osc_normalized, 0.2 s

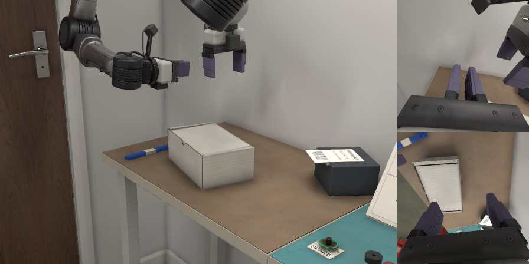R 371 20 241, 4 2 -100, 86 51 4, 80. L 261 67 236, 76 65 -8, 65 -76 -1, 13. Base. Camera 279 -1168 480, 2 95 -32, 100 -2 0

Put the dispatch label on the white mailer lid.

[0.010, -0.014, -0.010, 0.012, -0.029, 0.000, -0.71, 0.000, 0.000, 0.000, 0.000, 0.000, 0.000, 0.72, 0.002, 0.001, 0.000]
